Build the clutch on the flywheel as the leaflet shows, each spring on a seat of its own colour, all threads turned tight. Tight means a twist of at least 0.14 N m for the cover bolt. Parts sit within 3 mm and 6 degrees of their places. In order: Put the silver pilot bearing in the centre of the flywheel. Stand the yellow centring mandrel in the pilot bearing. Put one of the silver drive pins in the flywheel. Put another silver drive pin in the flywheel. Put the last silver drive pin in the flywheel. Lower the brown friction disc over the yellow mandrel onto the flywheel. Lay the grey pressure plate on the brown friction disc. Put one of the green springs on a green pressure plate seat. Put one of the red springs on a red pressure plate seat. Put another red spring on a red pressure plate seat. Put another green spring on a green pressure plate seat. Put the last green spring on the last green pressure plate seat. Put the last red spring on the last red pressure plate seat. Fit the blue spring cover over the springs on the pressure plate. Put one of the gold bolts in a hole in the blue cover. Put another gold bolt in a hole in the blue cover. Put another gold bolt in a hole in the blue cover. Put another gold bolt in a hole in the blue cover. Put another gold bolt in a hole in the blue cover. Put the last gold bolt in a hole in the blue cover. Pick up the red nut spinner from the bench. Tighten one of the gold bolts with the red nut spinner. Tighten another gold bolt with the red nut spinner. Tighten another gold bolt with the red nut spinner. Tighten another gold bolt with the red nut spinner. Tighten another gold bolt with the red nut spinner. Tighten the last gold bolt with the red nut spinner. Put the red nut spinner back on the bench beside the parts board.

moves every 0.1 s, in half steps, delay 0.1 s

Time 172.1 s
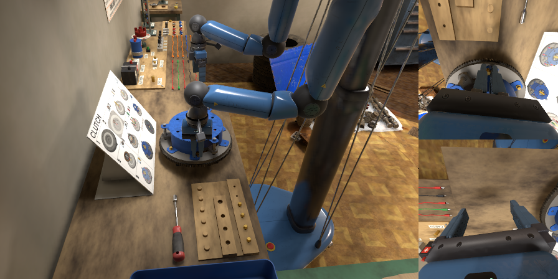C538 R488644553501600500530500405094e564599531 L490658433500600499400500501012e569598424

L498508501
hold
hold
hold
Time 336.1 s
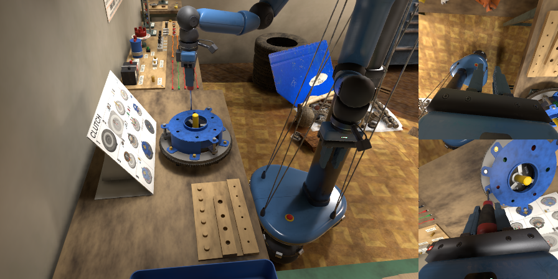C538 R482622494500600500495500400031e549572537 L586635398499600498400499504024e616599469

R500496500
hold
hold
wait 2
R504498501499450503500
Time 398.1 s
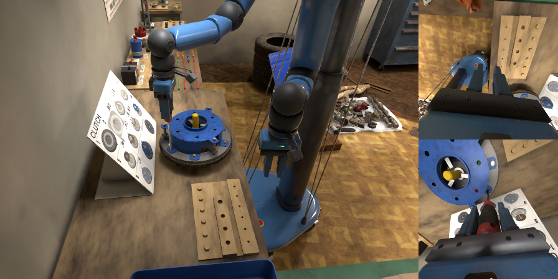C538 R466626446500600500492500400043e517565508 L544635388499600498400499504024e574599460

R500500500500384500500
R500500500500384500500
R500498500500384500500
R500498500500382500500
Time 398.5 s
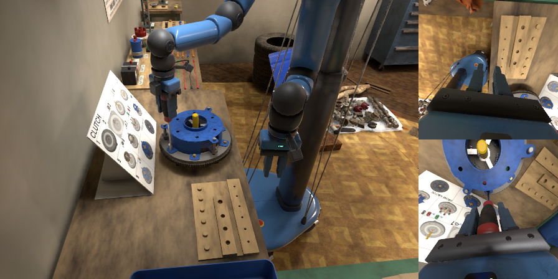C538 R466626446500600500580500440043e516565508 L544635388499600498400499504024e574599460

R501500502500382500500
R503500501500384500500
R502500499500384500500
R500500500500384500500
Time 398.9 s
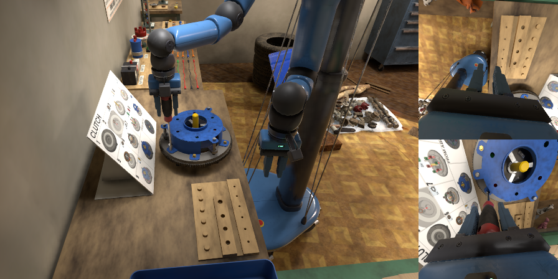C538 R466626446500600500597500524043e516565508 L544635388499600498400499504024e574599460

R500500500500384500500
R500498500500382500500
R500498500500382500500
R500500500498384501500
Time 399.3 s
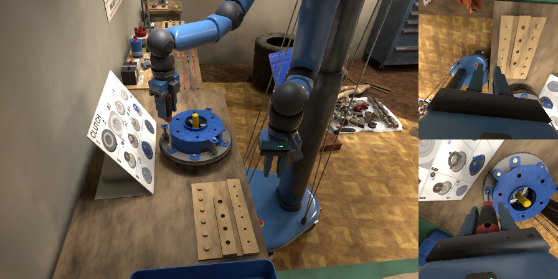C538 R466626446500600500542500591043e516565508 L544635388499600498400499504024e574599460

R500500500498384501500
R501500502500382500500
R501500502500390500460
R500500500500432500460
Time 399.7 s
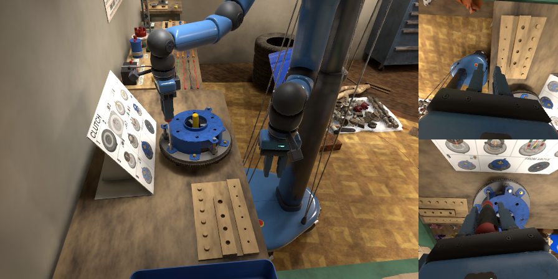C538 R466626446500600500456500590043e516565508 L544635388499600498400499504024e574599460

R500498500500478500460
R500498500500498500465
hold
hold
hold
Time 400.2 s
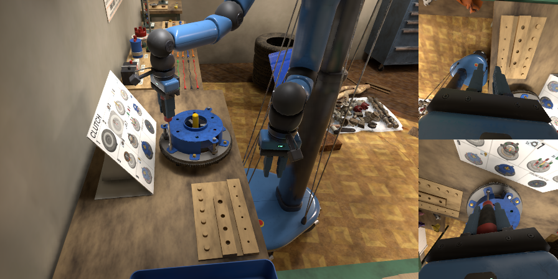C538 R466626446500600500440500580030e516565508 L544635388499600498400499504024e574599460

hold
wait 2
R500500500500548500500
R502500499500598500500
R500500500501616502500
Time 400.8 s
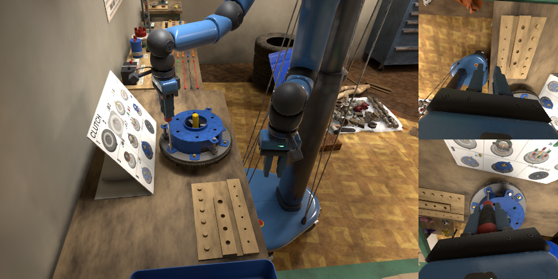C538 R466626446501600500462500592030e516565508 L544635388499600498400499504024e574599460

R500500500501616502500
R500500500500616500500
R500500500500618500500
R500500500501618502500
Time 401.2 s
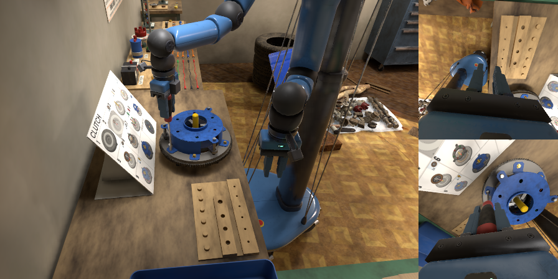C538 R466626446501600500548500588030e516565508 L544635388499600498400499504024e574599460

R500500500501618502500
R498500501500616500500
R499500503500616500500
R501500502501618502500
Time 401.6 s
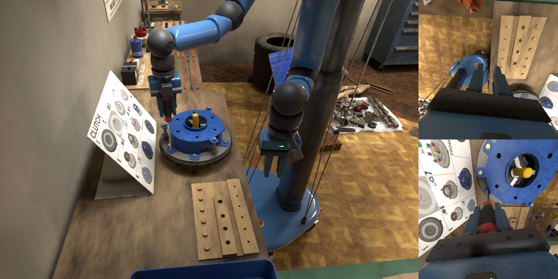C538 R466626446501600500598499518030e516565508 L544635388499600498400499504024e574599460

R500500500503618501500
R498500501502616499500
R499500503500616500500
R501500502500616500500
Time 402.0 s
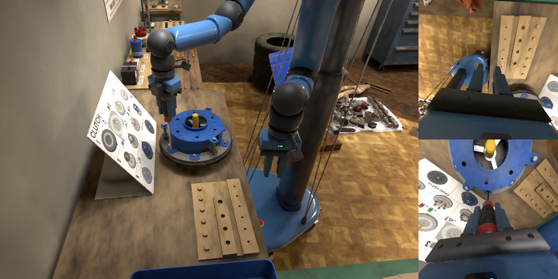C538 R466626445500600499576499435030e516565508 L544635388499600498400499504024e574599460

R501500502502618499500
R501500502502618499500
R501500502502616499500
R501500502502616499500
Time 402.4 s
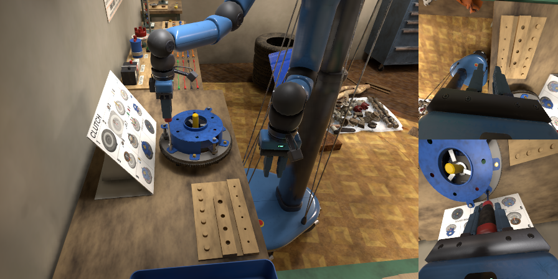C538 R466626446500600499497499400030e517566508 L544635388499600498400499504024e574599460

R501500502502616499500
R503500501500618500500
R503500501500618500500
R500500500500616500500
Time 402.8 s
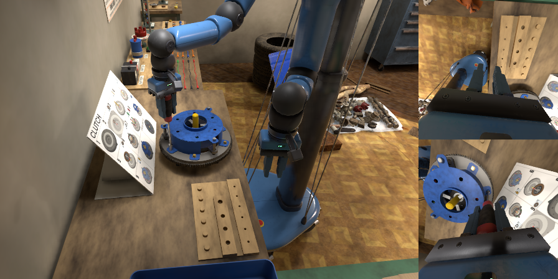C538 R466626446500600500427499431030e517566508 L544635388499600498400499504024e574599460

R500500500499616498500
R500500500499618498500
R500500500500610500513
R502500499500568500500
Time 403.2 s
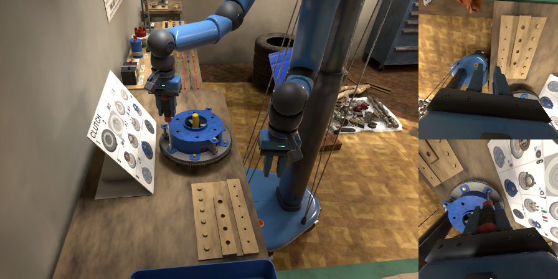C538 R466626446500600500403500524030e516565508 L544635388499600498400499504024e574599460

hold
R500500500
R500500500500492500500
R500498500500450500500
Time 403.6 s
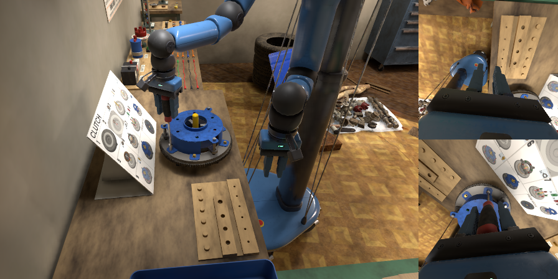C538 R466626446500600500409500541043e517565508 L544635388499600498400499504024e574599460

R500498500500406500500
R500498500500388500500
R500498500500384500500
R500498500500382500500
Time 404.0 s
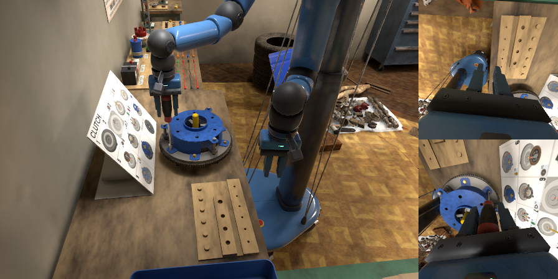C538 R466626446500600500403500474043e517565508 L544635388499600498400499504024e574599460

R501500502500382500500
R501500502500384500500
R500500500500384500500
R500498500500382500500
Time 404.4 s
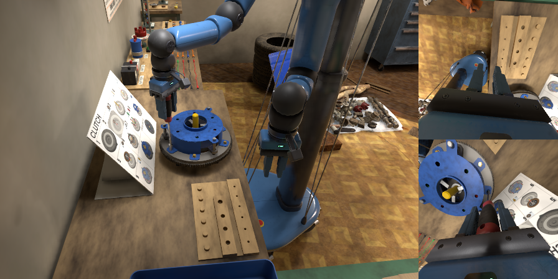C538 R466626446500600500460500408043e517566508 L544635388499600498400499504024e574599460

R500498500500382500500
R500500500500384500500
R500500500500384500500
R500500500500384500500
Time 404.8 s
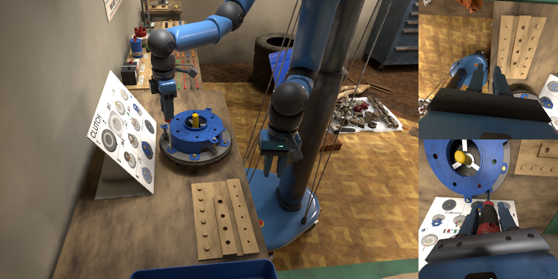C538 R466626446500600500546500411043e517566508 L544635388499600498400499504024e574599460

R500500500500382500500
R500500500500382500500
R501498502500384500500
R501498502500384500500
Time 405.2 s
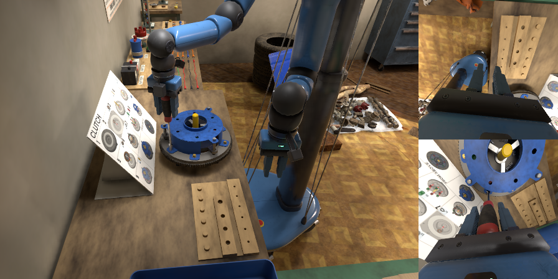C538 R466626446500600500598500480043e516565508 L544635388499600498400499504024e574599460

R500500500501382502500
R500500500501384502500
R502500499500384500500
R502500499500382500500
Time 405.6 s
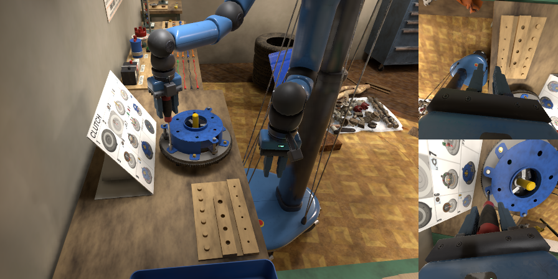C538 R466626446500600500577500563043e517566508 L544635388499600498400499504024e574599460

R500498500500382500500
R500498500500384500500
R500500500500384500500
R501500502500382500500
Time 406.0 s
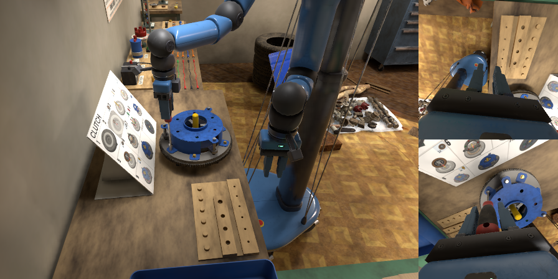C538 R466626446500600500499500600043e516565508 L544635388499600498400499504024e574599460

R500500500500392500460
R500500500500434500460
R500498500500476500460
hold
